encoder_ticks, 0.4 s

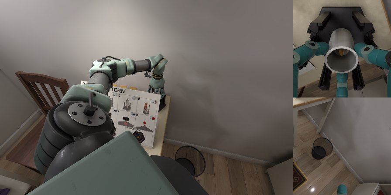R joints 17 61 17 128 -97 96 -142, 380 -261 418, 34 78 -52, 92 -39 2, 142, tips 0 -82 147, 71 41 147, -71 41 147. L joints 51 60 -61 74 -136 96 20, 487 500 94, 0 1 -100, 79 62 1, 41, tips 0 28 146, 26 -15 146, -24 -14 146. Torso joints 479. Base. Head 52 47. Camera 74 63 715, 41 54 -73, 79 -61 0
2236,2743,2243,3504,944,3143,433,142,0,-82,147,71,41,147,-71,41,147,2634,2731,1357,2890,504,3139,2273,41,0,28,146,26,-15,146,-24,-14,146,479,0,0,2048,2643,2583

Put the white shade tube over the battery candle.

2237,2744,2242,3503,944,3143,432,142,0,-82,147,71,41,147,-71,41,147,2634,2729,1356,2889,504,3137,2273,45,0,31,146,28,-16,146,-27,-15,146,479,0,0,2048,2643,2583
